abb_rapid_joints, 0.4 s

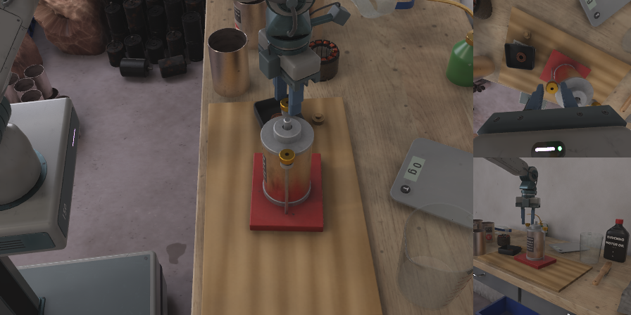R joints 6 28 0 80 0 72 152, 614 -56 198, -1 0 -100, 39 -92 0, 34. Torso joints 530. Camera 502 -737 868, 2 65 -76, 99 -10 -6
MoveAbsJ [6.0,28.3,0.5,80.1,-0.4,71.8,151.6], vmax, fine, tool0;
g_MoveTo 34.1;
Set_torso [529.9];

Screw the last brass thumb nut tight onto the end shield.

MoveAbsJ [13.3,27.4,1.8,75.5,-1.2,77.3,129.7], vmax, fine, tool0;
